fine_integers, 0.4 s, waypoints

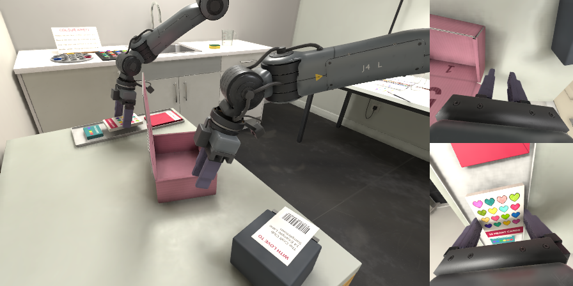R 531 -338 42, 24 10 -97, -39 92 0, 89. L 309 144 115, 35 1 -94, -4 100 0, 30. Base. Camera 379 541 441, -21 -83 -51, -98 22 4
53119,-33778,4248,-5774,28266,727,8938,30857,14383,11514,-534,27788,81,2993,0,0,0

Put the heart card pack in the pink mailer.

45983,-32154,7966,-5054,28360,714,8455,30816,14398,11530,-538,27785,90,2993,-1,-10,0
